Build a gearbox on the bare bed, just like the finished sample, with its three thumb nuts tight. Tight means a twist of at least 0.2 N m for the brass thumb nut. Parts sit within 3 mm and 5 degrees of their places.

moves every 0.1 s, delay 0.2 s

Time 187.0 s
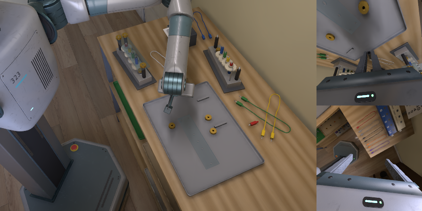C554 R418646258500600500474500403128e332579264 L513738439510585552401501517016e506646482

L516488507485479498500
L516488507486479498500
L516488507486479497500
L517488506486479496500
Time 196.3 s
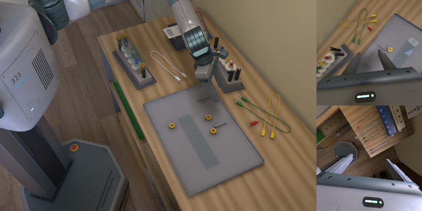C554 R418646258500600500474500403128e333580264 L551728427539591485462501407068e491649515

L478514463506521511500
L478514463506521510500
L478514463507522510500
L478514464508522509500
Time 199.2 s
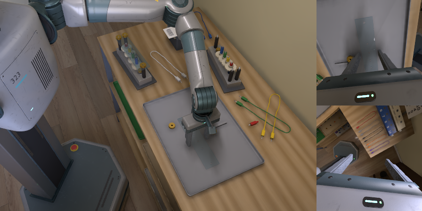C554 R418646258500600500474500403128e332579264 L529754391500600500408500460068e508657469

L499500501500500500490
L499500501500500500490
L499500501500500500490
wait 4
L500489501
L500479503500499500500
L502471507500495500500
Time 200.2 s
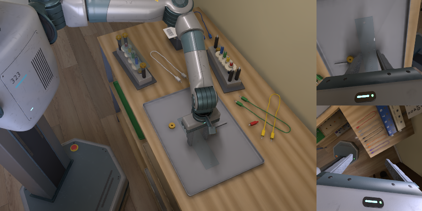C554 R418646258500600500474500403128e332579264 L528754391500600500408500460056e508657469

L503470513500490500500
L506475520500484500500
L507480525500479500500e496485521
L508483528500477500500
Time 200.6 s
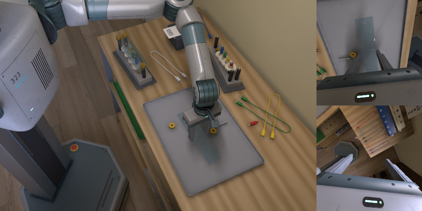C554 R418646258500600500474500403128e332579264 L529746394500600500411500454056e508653471

L509483529500475500500
L509483530500475500500
L509484530500475500500
L509484530500475500500
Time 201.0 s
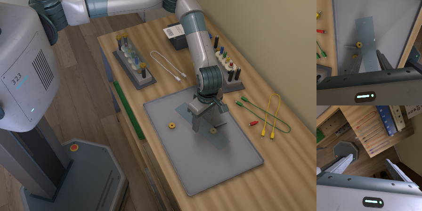C554 R418646258500600500474500403128e332580264 L533740402500600500426500432056e507649479

L509484530500475500500
L509484530500475500500
L509484530500475500500
L509484530501475500500
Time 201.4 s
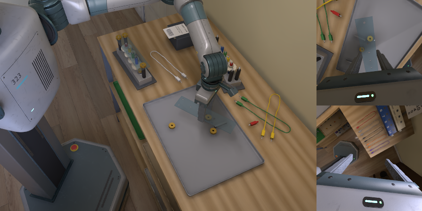C554 R418646258500600500474500403128e332580264 L536735411500600500448500414056e504646487

L509484530501475500500
L509484530500475500500
L509484530500475500500
L509484530500475500500
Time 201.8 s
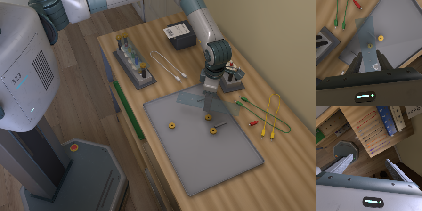C554 R418646258500600500474500403128e332580264 L540730421500600500474500403056e502644493

L509484530500475500500e492490515
L509484530500475500500
L509485530500475500500
L509487530500475500500
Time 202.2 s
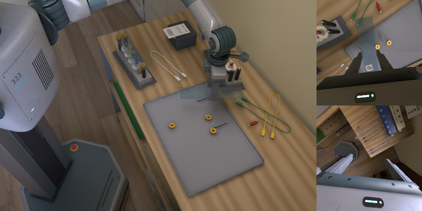C554 R418646258500600500474500403128e332580264 L543726430500600500503500400056e499642500

L509488530501475500500
L509490530501474500500
L509493530501475500500
L509496530500475499500
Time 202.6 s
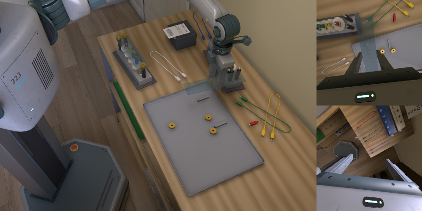C554 R418646258500600500474500403128e332580264 L547722439500600500531500405056e496639505

L509497530500475499500
L509498530500475499500
L509498530500475500500
L509499529500475500500
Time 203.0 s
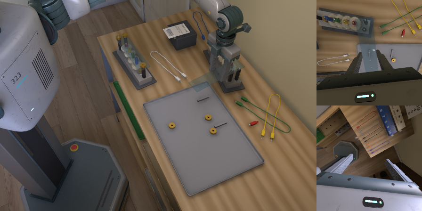C554 R418646258500600500474500403128e332580264 L551720449500600500556500417056e494639510

L509499529500475500500
L509499529500474500500
L509499529500475500500e495497506
L508499530500475500500e495497506
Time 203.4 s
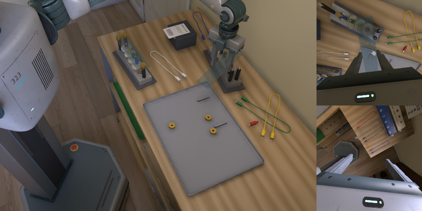C554 R418646258500600500474500403128e332580264 L554720458500600500577500437056e491640513

L509499530501475499500
L509499530501475499500
L509498529501475499500
L509499529500475500500
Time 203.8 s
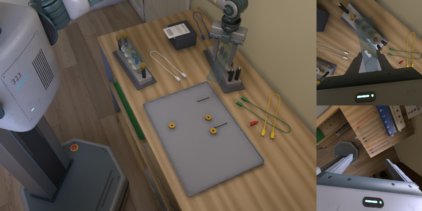C554 R418646258500600500474500403128e332580264 L558720468500600500592500461056e490639516

L509499530500475500500
L509499530500475500500
L508498529500475500500
L508498528500476500500
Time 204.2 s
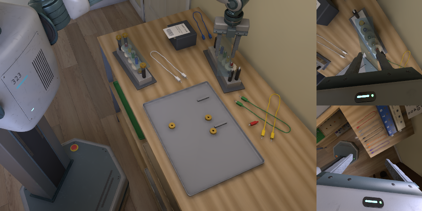C554 R418646258500600500474500403128e332580264 L562720477500600500599500489056e488640518

L507500526500477500500
L506505521501482499500
L504511515501487499500
L502510509
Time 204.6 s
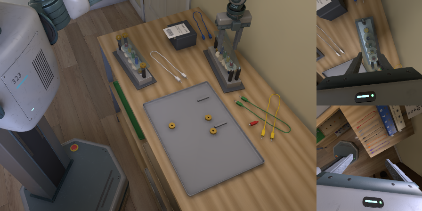C554 R418646259500600500474500403128e332580264 L565721486499600500599501516056e488640519

L500506504500496500500
hold
L499499500
hold
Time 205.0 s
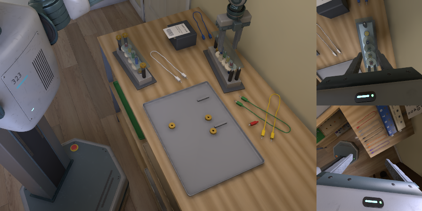C554 R418646259500600500474500403128e332580264 L566724489500600501597500524056e488642519

hold
L499502500
L499504499
L499506499
L499506500
L499506500
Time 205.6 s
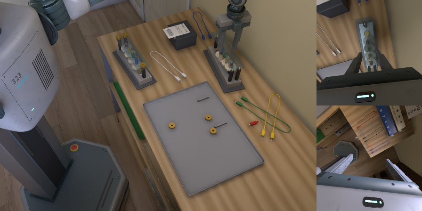C554 R418646259500600500474500403128e332580264 L566725489500600500597500525056e488642519

L499505500
L499503500
hold
hold
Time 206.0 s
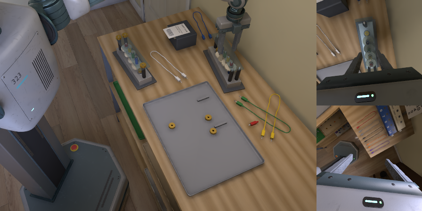C554 R418646259500600500474500403128e332580264 L566727489500600500597500525056e488643519

hold
L499504500
L499508500
L499508500
hold
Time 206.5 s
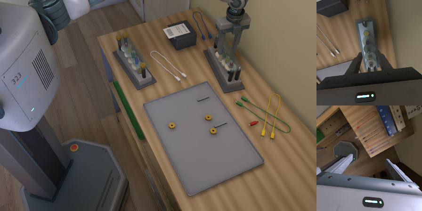C554 R418646259500600500474500403128e332580264 L566728489500600500597500525056e488644519

L499501500
hold
hold
hold
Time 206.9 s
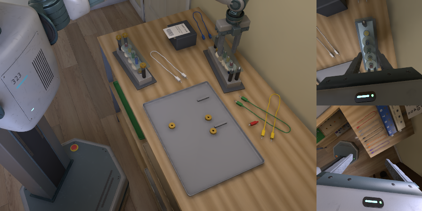C554 R418646259500600500474500403128e332580264 L566730488500600500597500525056e488645518

L499500500500500500510
L499500500500500500508
hold
hold
hold
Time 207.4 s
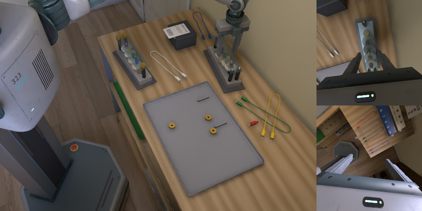C554 R418646259500600500474500403128e332580264 L566730488500600500597500525064e488645518

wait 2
L499489500
L499479499500501500500
L497472492501503500500
L495471482502506500500
L491479467504511501500e509486488
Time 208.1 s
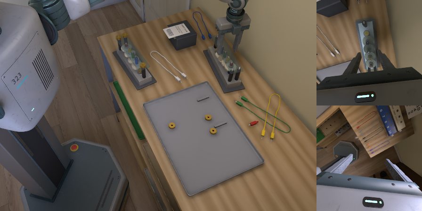C554 R418646259500600500474500403128e332580264 L566727488500600500597500524064e488644518

L489487454506516501473e513487482
L487495445508519501500e518488475
L486498440509521501500
L485501437509522501500
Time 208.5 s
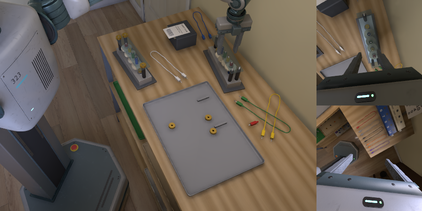C554 R418646259500600500474500403128e332580264 L563720478500600505599500512044e489639516

L485505437509522500500
L485510437509522499500
L486514437509521499500
L486518438509521499500
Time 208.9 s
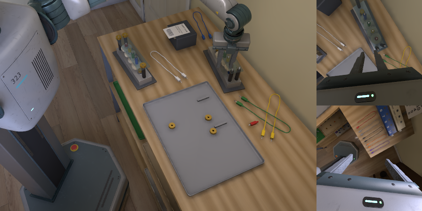C554 R418646258500600500474500403128e332580264 L558721458502599516599500487037e495637506

L487521438508521498500
L488523439508521497500e521507449
L488524439507521497500e519508448
L488524439507521496500e517507446
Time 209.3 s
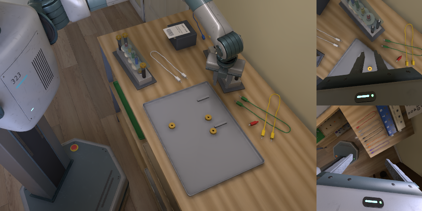C554 R418646258500600500474500403128e332580264 L554726440508597523594500467037e502638492

L488524439507521496500
L488523441507520495500
L489522444506519495500
L491518453505516496500
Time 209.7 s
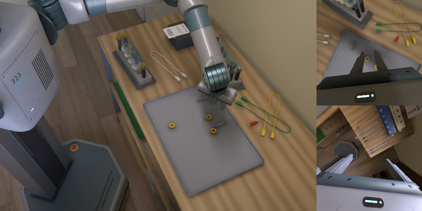C554 R418646258500600500474500403128e332580264 L549735418520594529582500443037e507640475

L493514464503513497500
L496509478
hold
L499500497500501499500
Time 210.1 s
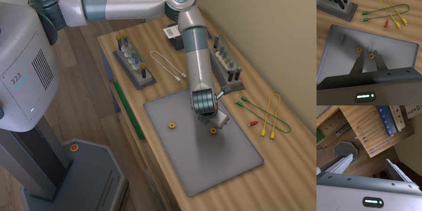C554 R418646258500600500474500403128e332580264 L546741403529591530571501430037e509644459

L499499500
hold
hold
hold
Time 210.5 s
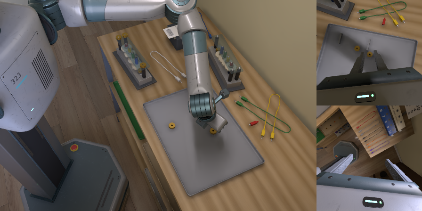C554 R418646258500600500474500403128e332579264 L545742401530591530570500428037e509645457

hold
L500499502
hold
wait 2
L499507502
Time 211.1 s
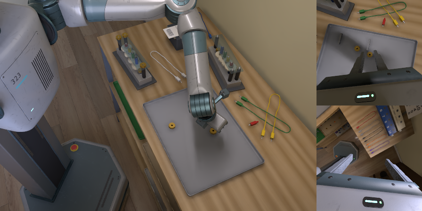C554 R418646258500600500474500403128e332580264 L545742401530591530570500428037e509645457

L500515502
L499522502
L500523501
L499520501
L499515501
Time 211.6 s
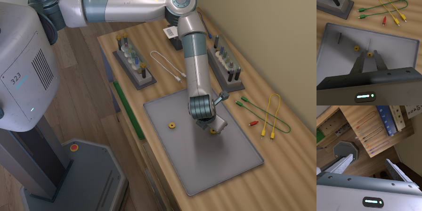C554 R417646258500600500474500403128e332580264 L546745401530591530570500428037e509647456

L499509501e500504496
L499504501
hold
L499499501500500500463
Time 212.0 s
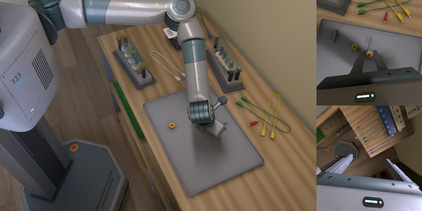C554 R418646258500600500474500403128e332580264 L545752401530591530570500428037e509651455

hold
hold
hold
hold
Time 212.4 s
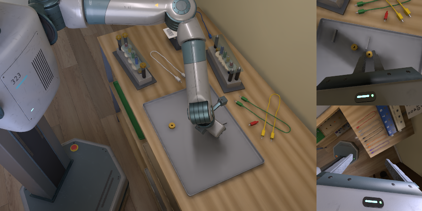C554 R418646258500600500474500403128e332580264 L545752401530590530570500428024e509651455

hold
L500489502
L500479504
L501471512499502500500
L501470523500503500500
L502473538500505500500
L503476550500506500500
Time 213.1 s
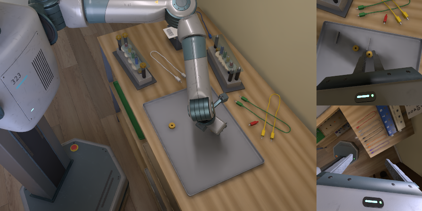C554 R418646258500600500474500403128e332580264 L546747402531591530569500428024e509648457

L504477559500507500500e488478557
L504478564500508501500
L505477566500508501500
L505478566500508500500
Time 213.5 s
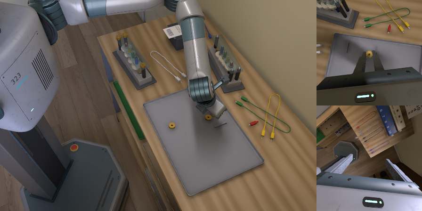C554 R418646258500600500474500403128e332580264 L547739416533591527565500424024e508641473

L505478566500508500500
L504477566500509500500e469485560
L504477566500509500500
L504477567501509500500
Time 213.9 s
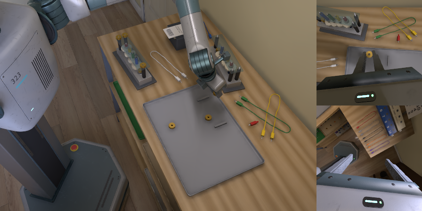C554 R418646258500600500474500403128e332580264 L550732437535591524557500418024e501636494

L504477566500508500500
L505478567501508500500e460497551
L505480567500508500500e458498548
L505483567500508500500e458500544
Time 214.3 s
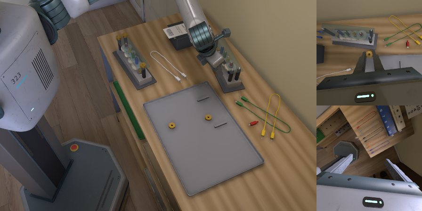C554 R418646258500600500474500403128e332580264 L553725458537591520548500413024e490632514

L505488567500509500500e457511543
L504492568501509500500e456518541
L504497569501509499500e458518536
L505498569501509499500
